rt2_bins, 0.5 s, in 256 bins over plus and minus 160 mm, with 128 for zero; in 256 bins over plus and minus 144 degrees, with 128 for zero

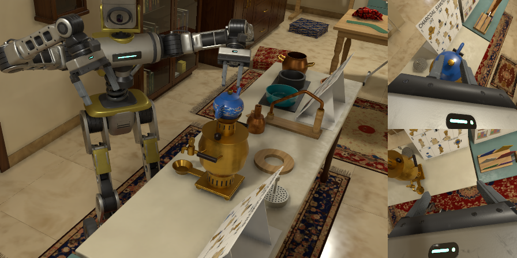R 521 -202 477, 41 28 -87, 56 -83 0, 110. L 509 243 438, 60 -39 -70, -55 -83 -1, 38. Base. Camera 1635 -455 1056, -76 38 -52, 42 91 5

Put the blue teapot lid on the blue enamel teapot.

0 128 128 128 128 128 128 0 134 126 206 128 128 128 166 128 128 128
